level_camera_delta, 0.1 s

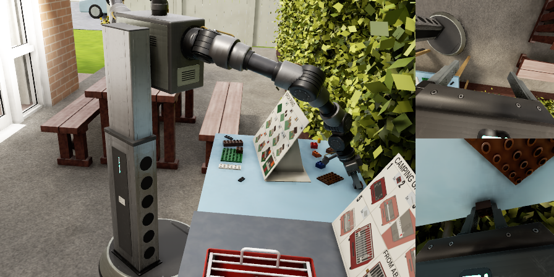R 620 782 1385, 45 89 -5, 10 0 100, 31. L -242 408 2144, 0 100 0, 17 0 98, 110. Base. Camera 804, 1 40 92, 100 -3 0

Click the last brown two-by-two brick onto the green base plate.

R490495479500500500470 L500500500 B500500500
